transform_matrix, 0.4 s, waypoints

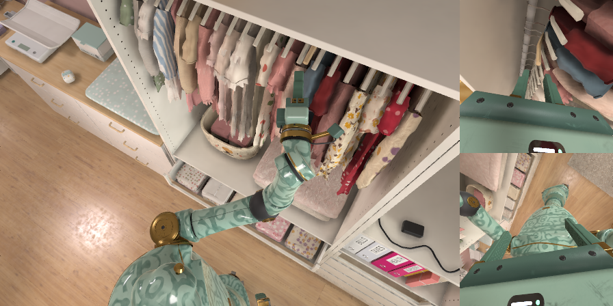R 243 -72 1644, -2 26 -97, -5 -96 -26, 110. L 449 401 1847, 33 93 14, 15 9 -98, 30. Camera 231 -48 2449, 3 46 -89, 97 -22 -8
right matrix: 0.998 -0.049 -0.025 0.243 -0.041 -0.964 0.261 -0.072 -0.037 -0.260 -0.965 1.644; gripper: 0.110
left matrix: 0.930 0.155 0.333 0.449 -0.349 0.093 0.933 0.401 0.113 -0.984 0.140 1.847; gripper: 0.030

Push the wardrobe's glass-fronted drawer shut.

right matrix: 0.998 -0.049 -0.025 0.243 -0.041 -0.964 0.262 -0.073 -0.037 -0.260 -0.965 1.644
left matrix: 0.940 0.188 0.285 0.414 -0.315 0.157 0.936 0.364 0.131 -0.970 0.206 1.713
